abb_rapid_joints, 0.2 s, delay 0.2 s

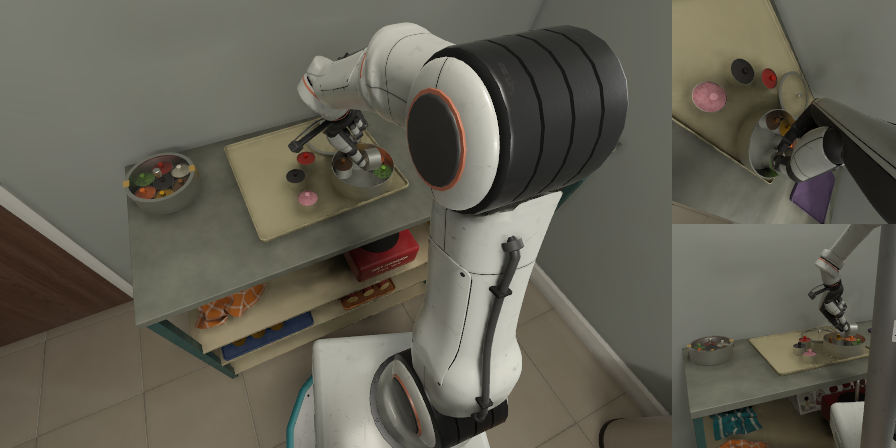R joints -15 13 110 -48 45 -1, 616 46 129, -10 -53 -84, 92 27 -28, 0, tips 21 52 176, 23 81 178, 9 63 89, -15 60 80, -31 59 72. Torso joints 461. Camera 13 151 716, 57 -4 -82, -8 -100 0
MoveAbsJ [-15.2,13.0,109.8,-48.3,44.7,-0.8], vmax, fine, tool0;
g_MoveTo 0.0;
Set_thumb [20.9,52.1,176.1];
Set_index [22.9,81.0,177.7];
Set_middle [9.1,63.2,89.1];
Set_ring [-14.5,60.1,79.9];
Set_little [-31.1,59.1,72.1];
Set_torso [460.9];

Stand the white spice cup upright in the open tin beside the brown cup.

MoveAbsJ [-15.2,13.1,109.4,-47.2,45.1,-1.6], vmax, fine, tool0;
Set_thumb [22.8,64.5,172.1];
Set_index [24.8,68.3,173.4];
Set_middle [9.0,62.6,89.6];
Set_ring [-14.8,60.4,79.7];
Set_little [-30.4,58.8,72.4];
